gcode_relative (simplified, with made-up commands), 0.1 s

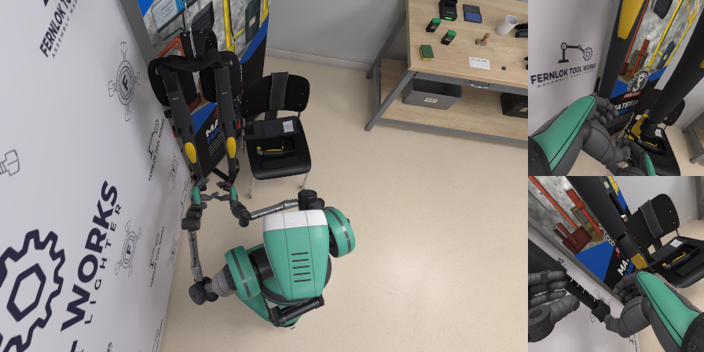R 480 166 889, 61 70 -38, 71 -69 -13, 42, tips 15 22 124, 21 77 125, 4 81 125, -13 80 121, -27 82 109. L 468 189 994, 25 -78 -57, -96 -26 -6, 59, tips 15 -9 124, 21 -83 125, 4 -83 125, -12 -85 122, -27 -87 109. Base. Camera -19 242 2409, 30 -20 -93, -39 -92 7

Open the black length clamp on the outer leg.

T1 G91 G1 X-12.4 Y-15.9 Z14.5 A-1.2 B-0.1 C-0.2 S49.5
T2 G91 G1 X10.1 Y-19.7 Z-3.7 A-1.7 B2.6 C1.9 S58.8
